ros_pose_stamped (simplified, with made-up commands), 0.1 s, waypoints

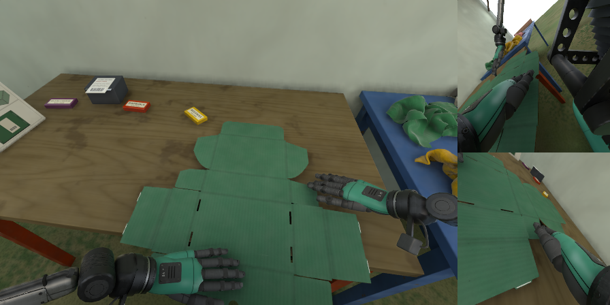R 394 -308 774, 12 10 -99, 75 65 15, 24, tips 55 104 75, 26 142 99, 11 143 112, -18 145 98, -39 121 88. L 233 58 746, 3 -23 -97, -10 97 -23, 26, tips 55 -104 74, 27 -141 100, 6 -149 107, -17 -142 101, -40 -123 85. Base. Head -2 40. Camera 139 -3 1293, 68 -3 -73, -3 -100 0
right_pose: {position: {x: 0.3938, y: -0.3082, z: 0.7742}, orientation: {x: 0.415, y: 0.907, z: 0.071, w: 0.031}}
right_gripper: {position: 0.0235}
right_thumb: {thumb_x: 0.0554, thumb_y: 0.1038, thumb_z: 0.0747}
right_index: {index_x: 0.0262, index_y: 0.1421, index_z: 0.0989}
right_middle: {middle_x: 0.0109, middle_y: 0.1426, middle_z: 0.1124}
right_ring: {ring_x: -0.0178, ring_y: 0.1446, ring_z: 0.0979}
right_little: {little_x: -0.0392, little_y: 0.1209, little_z: 0.0880}
left_pose: {position: {x: 0.2330, y: 0.0578, z: 0.7459}, orientation: {x: -0.049, y: 0.992, z: -0.115, w: 0.008}}
left_gripper: {position: 0.0262}
left_thumb: {thumb_x: 0.0553, thumb_y: -0.1038, thumb_z: 0.0740}
left_index: {index_x: 0.0266, index_y: -0.1414, index_z: 0.0997}
left_middle: {middle_x: 0.0064, middle_y: -0.1486, middle_z: 0.1067}
left_ring: {ring_x: -0.0168, ring_y: -0.1416, ring_z: 0.1009}
left_little: {little_x: -0.0401, little_y: -0.1229, little_z: 0.0852}
base: {forward: 0.0000, left: 0.0000, turn_left: 0.000}
head: {pan: -0.035, tilt: 0.697}

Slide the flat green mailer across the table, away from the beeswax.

right_pose: {position: {x: 0.4083, y: -0.3234, z: 0.7751}, orientation: {x: 0.420, y: 0.905, z: 0.064, w: 0.030}}
right_gripper: {position: 0.0234}
right_thumb: {thumb_x: 0.0560, thumb_y: 0.1035, thumb_z: 0.0742}
right_index: {index_x: 0.0264, index_y: 0.1443, index_z: 0.0957}
right_middle: {middle_x: 0.0075, middle_y: 0.1435, middle_z: 0.1118}
right_ring: {ring_x: -0.0179, ring_y: 0.1446, ring_z: 0.0979}
right_little: {little_x: -0.0395, little_y: 0.1224, little_z: 0.0855}
left_pose: {position: {x: 0.2323, y: 0.0604, z: 0.7424}, orientation: {x: -0.051, y: 0.993, z: -0.105, w: 0.004}}
left_gripper: {position: 0.0236}
left_thumb: {thumb_x: 0.0550, thumb_y: -0.1039, thumb_z: 0.0741}
left_index: {index_x: 0.0268, index_y: -0.1445, index_z: 0.0959}
left_middle: {middle_x: 0.0068, middle_y: -0.1411, middle_z: 0.1137}
left_ring: {ring_x: -0.0160, ring_y: -0.1394, ring_z: 0.1031}
left_little: {little_x: -0.0403, little_y: -0.1230, little_z: 0.0851}
base: {forward: 0.0001, left: -0.0002, turn_left: 0.000}
